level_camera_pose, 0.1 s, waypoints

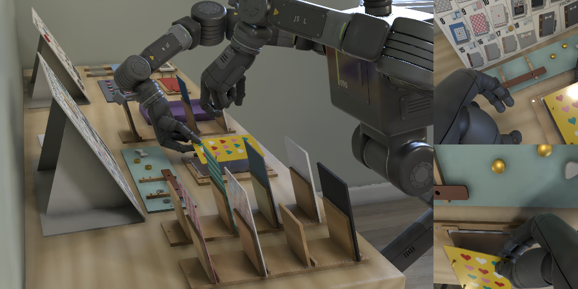R -52 481 1390, 90 24 -36, -19 97 17, 0, tips 15 43 124, 23 54 125, 6 53 126, -10 43 56, -22 42 51. L 20 344 1225, 18 90 41, 91 -31 29, 32, tips 15 -23 124, 24 -71 125, 6 -71 125, -10 -40 65, -22 -40 59. Base. Camera 531, 0 33 94, 100 0 0
R487620597590524464481597517000t500500500i500500500m500500500r500500500l500500500 L505586556518590541591469529032t500500500i500500500m500500500r500500500l500500500 B500500500

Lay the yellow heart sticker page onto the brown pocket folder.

R487620597590523463482597518000t500498500i499501500m501502500r500499500l500500501 L515583544518590541591469529016t501485496i499508498m500508497
